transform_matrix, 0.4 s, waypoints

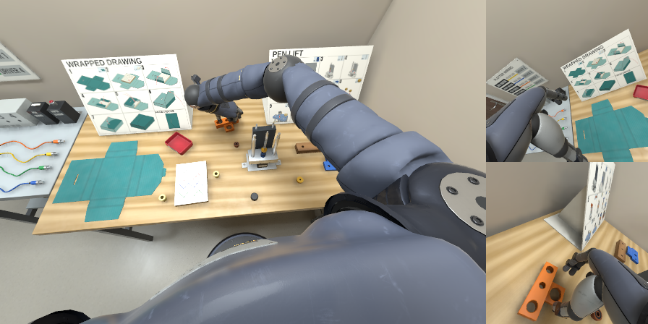R 642 -161 66, 16 -4 -99, -4 -100 4, 55, tips 15 12 125, 23 82 126, 6 82 125, -10 40 66, -22 39 59. L 509 342 458, 0 0 -100, -100 0 0, 96, tips 15 12 123, 23 -106 124, 6 -106 125, -10 -40 66, -21 -39 59. Base. Head -21 61. Camera 113 -23 640, 46 -18 -87, -36 -93 0
right matrix: 0.986 -0.039 0.163 0.642 -0.032 -0.999 -0.042 -0.161 0.164 0.036 -0.986 0.066; gripper: 0.055; thumb: 0.015 0.012 0.125; index: 0.023 0.082 0.126; middle: 0.006 0.082 0.125; ring: -0.010 0.040 0.066; little: -0.022 0.039 0.059
left matrix: 0.001 -1.000 -0.001 0.509 -1.000 -0.001 0.000 0.342 0.000 0.001 -1.000 0.458; gripper: 0.096; thumb: 0.015 0.012 0.123; index: 0.023 -0.106 0.124; middle: 0.006 -0.106 0.125; ring: -0.010 -0.040 0.066; little: -0.021 -0.039 0.059
base: 0.000 0.000 0.000
head: -0.372 1.058

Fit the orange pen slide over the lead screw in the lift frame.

right matrix: 0.984 -0.021 0.178 0.643 -0.015 -0.999 -0.038 -0.161 0.179 0.035 -0.983 0.017; thumb: 0.015 0.011 0.124; ring: -0.010 0.040 0.065; little: -0.021 0.039 0.060
left matrix: 0.001 -1.000 0.000 0.508 -1.000 -0.001 0.000 0.342 0.000 0.000 -1.000 0.458; middle: 0.005 -0.106 0.125; ring: -0.010 -0.040 0.067; little: -0.021 -0.039 0.060
head: -0.370 1.057
